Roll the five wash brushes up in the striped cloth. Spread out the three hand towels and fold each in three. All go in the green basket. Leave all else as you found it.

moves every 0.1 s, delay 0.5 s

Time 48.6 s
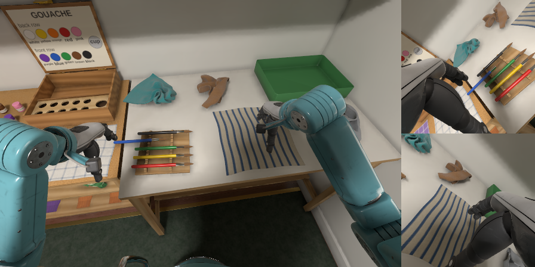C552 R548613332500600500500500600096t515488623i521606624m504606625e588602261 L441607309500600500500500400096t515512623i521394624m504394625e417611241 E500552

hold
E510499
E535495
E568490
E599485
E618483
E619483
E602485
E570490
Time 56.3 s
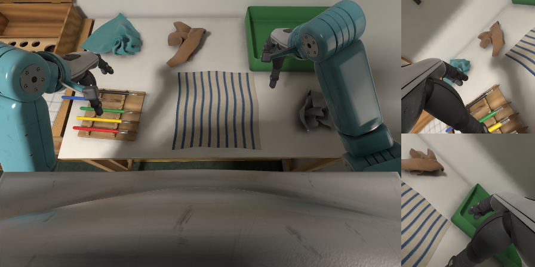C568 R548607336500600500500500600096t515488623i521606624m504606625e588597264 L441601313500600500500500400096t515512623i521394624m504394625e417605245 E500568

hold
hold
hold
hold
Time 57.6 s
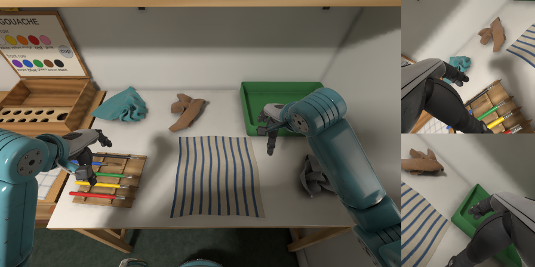C552 R548613332500600500500500600096t515488623i521606624m504606625e588603260 L435611308500600500499500400091t515504625i521400626m504397625e414611236 E500552

L487511497500501500500t500493500i500507500m500507500
L488512497t500496500i500504500m500505500
L488512497500501500500t500495500i500506500m500507500
L488511498t500496500i500505500
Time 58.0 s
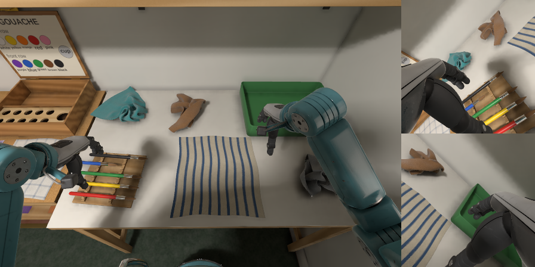C552 R548613332500600500500500600096t515488623i521606624m504606625e588603260 L428616307500600500497500400083t515502624i521404625m504404625e411610228 E500552

L490511498500501501500t500494500i500507500m500507500
L491512498500501501500t500490500
L491512498500501500500t500489500i500507500m500507500
L492512498500501500500t500491500
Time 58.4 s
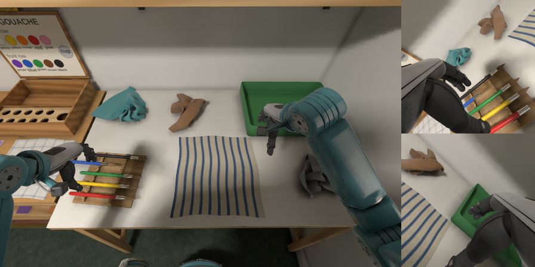C552 R548613332500600500500500600096t515488623i521606624m504606625e588603260 L423620306500600500496500400070t515496625i521411625m504411625e409609221 E500552

L494512499500501500500t500496500i500507500m500507500
L495512499500501500500t500497500i500505500
L496512499500501500500t500494500i500507500m500507500
L497512499500501500500t500496500
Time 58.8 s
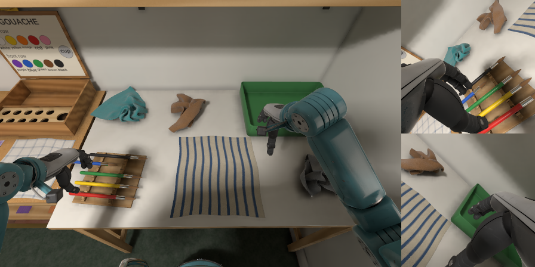C552 R548613332500600500500500600096t515488623i521606624m504606625e588603260 L418626305500600500494500400053t515487625i521418625m504419625e408608217 E500552

L499512499500501500500t500495500i500505500m500505500
L500512500t500495500i500505500m500504500
L500513500t500492498i500505499m500502499
L500513500t500498500i500502500m500502500
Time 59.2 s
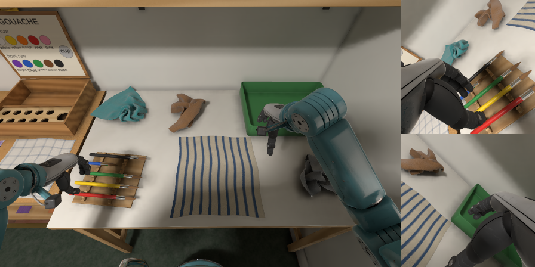C552 R548613332500600500500500600096t515488623i521606624m504606625e588603260 L416630304500600499493499400040t516481625i521425625m504426625e408607213 E500552

L500512500t500494498i500504499m500502499
L500512500t501489497i500508498m500504499
L500513500t499502500i500499500m500500501
L500513500m500499501
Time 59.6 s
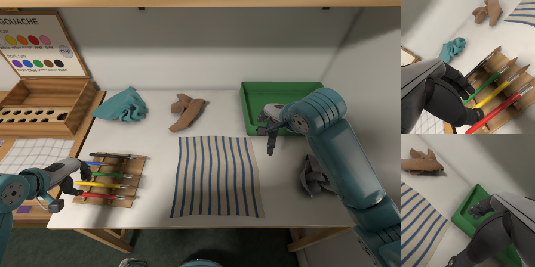C552 R548613332500600500500500600096t515488623i521606624m504606625e588603260 L415636304500600499492499400026t516474625i521433625m504433625e408607211 E500552

L500513500
L500513500t500503501
L500512500
L500508500
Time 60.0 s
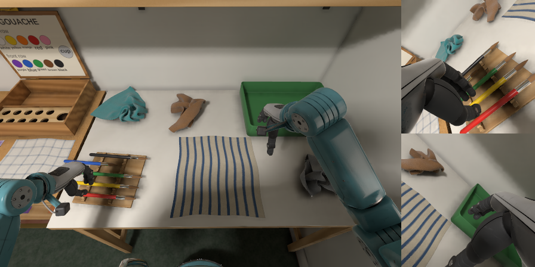C552 R548613332500600500500500600096t515488623i521606624m504606625e588603260 L415642304500600500492500400012t516465622i521439624m504436624e410607210 E500552

hold
hold
hold
L500508500t500498500m500501500
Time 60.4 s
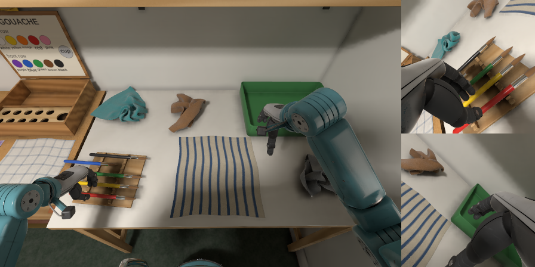C552 R548613332500600500500500600096t515488623i521606624m504606625e588603260 L415647304500600499492499400024t515473624i521434625m504434625e411608209 E500552

L500516500t500493499i500503500m500502500
L500518500t500499500i500499500m500501500
L500515500t500494498i500503499m500502499e507502499
L500512500t500502500i500501500m500501500e506502499
L500509500e503502500
